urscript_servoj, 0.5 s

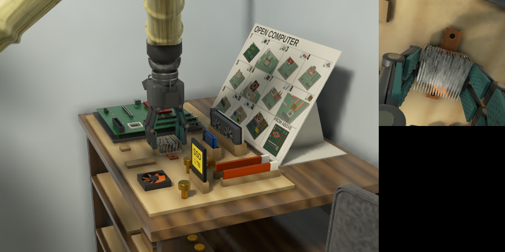R joints 136 25 25 110 -53 -46 -18, 699 -201 45, -1 0 -100, 89 -46 -1, 64. Torso joints 591. Camera -215 -1078 544, 71 62 -35, 66 -76 -1
servoj([2.3710, 0.4445, 0.4285, 1.9279, -0.9180, -0.8003, -0.3152])
rq_move(110)
set_torso([0.591])

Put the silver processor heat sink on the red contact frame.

servoj([2.3874, 0.4516, 0.4441, 1.9237, -0.9102, -0.8276, -0.3217])
rq_move(132)
